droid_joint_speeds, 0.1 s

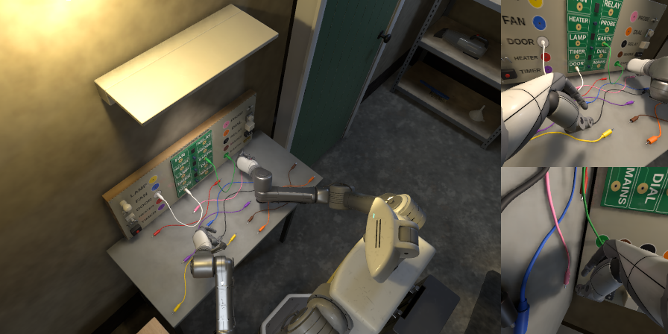R joints 32 22 -43 78 -27 -66 11, 757 -255 45, 38 -78 -50, 90 44 0, 10, tips 15 32 134, 16 69 135, 7 47 80, -11 43 71. L joints 12 32 -21 124 41 -65 52, 566 134 101, -5 -64 -77, -100 8 0, 9, tips 16 -32 135, 17 -68 135, 7 -47 80, -11 -44 71. Torso joints 808. Base. Camera 113 529 1492, 35 -43 -83, -72 -69 6

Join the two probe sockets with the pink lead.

[-0.01, -0.07, -0.05, -0.30, -0.13, 0.19, 0.20, 0.90, 0.000, 0.000, 0.000, 0.000, 0.000, 0.000, 0.000, 0.000, 0.000, 0.000, 0.000, 0.000, 0.00, 0.00, 0.00, 0.00, 0.00, 0.00, 0.00, 0.91, 0.000, 0.000, 0.000, 0.000, 0.000, 0.000, 0.000, 0.000, 0.000, 0.000, 0.000, 0.000, 0.000, 0.000, 0.000, 0.00]
